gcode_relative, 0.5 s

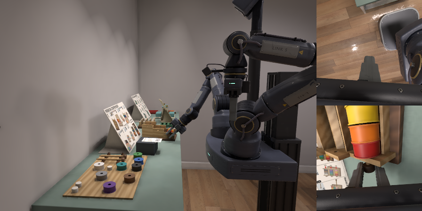R 388 -412 47, 70 -7 -71, -70 8 -71, 22. L 151 362 323, 0 0 -100, -34 -94 0, 0. Base. Camera 325 1040 444, 9 -99 -13, -100 -9 0

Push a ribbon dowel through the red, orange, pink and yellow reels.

T1 G91 G1 X-1.1 Y-7.7 Z-0.7 A-0.2 B-0.2 C0.3 S36.3
T2 G91 G1 X0.0 Y0.0 Z0.0 A0.0 B0.0 C0.0 S0.4
